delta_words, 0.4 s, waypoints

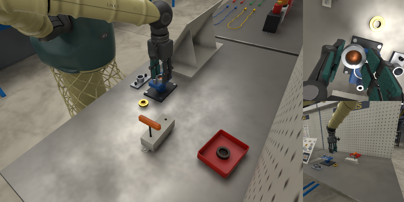R 13 459 661, 0 100 -1, -78 1 62, 42. Base. Camera 1458, -4 67 74, 100 6 0

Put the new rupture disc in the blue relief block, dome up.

R left 1 down 24 away 68 tipaway 1 ccw 2 close 10 B500500500
